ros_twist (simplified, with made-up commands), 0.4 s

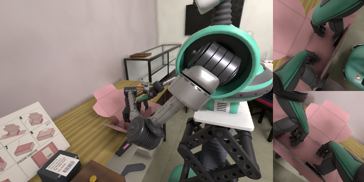R 432 -78 29, 6 15 -99, 99 9 7, 34, tips 16 22 125, 21 71 126, 4 71 125, -12 71 122, -27 73 109. L 411 54 33, -37 27 -89, -78 43 46, 65, tips 15 -4 124, 21 -82 125, 4 -86 125, -13 -82 122, -27 -84 109. Base. Camera 12 623 563, 49 -77 -41, -86 -49 -10

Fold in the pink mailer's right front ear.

right_twist: {linear: {x: -0.001, y: -0.001, z: 0.001}, angular: {x: 0.00, y: 0.00, z: 0.00}}
right_gripper: {position: 0.034}
right_thumb: {thumb_x: -0.002, thumb_y: 0.001, thumb_z: -0.001}
right_index: {index_x: 0.000, index_y: 0.000, index_z: 0.000}
right_middle: {middle_x: 0.000, middle_y: 0.000, middle_z: 0.000}
right_ring: {ring_x: 0.000, ring_y: 0.000, ring_z: 0.000}
right_little: {little_x: 0.000, little_y: 0.000, little_z: 0.000}
left_twist: {linear: {x: 0.000, y: 0.000, z: 0.000}, angular: {x: 0.00, y: 0.00, z: 0.00}}
left_gripper: {position: 0.065}
left_thumb: {thumb_x: 0.000, thumb_y: 0.000, thumb_z: 0.000}
left_index: {index_x: 0.000, index_y: 0.000, index_z: 0.000}
left_middle: {middle_x: 0.000, middle_y: 0.000, middle_z: 0.000}
left_ring: {ring_x: 0.000, ring_y: 0.000, ring_z: 0.000}
left_little: {little_x: 0.000, little_y: 0.000, little_z: 0.000}
cmd_vel: {linear: {x: 0.000, y: 0.000}, angular: {z: 0.000}}
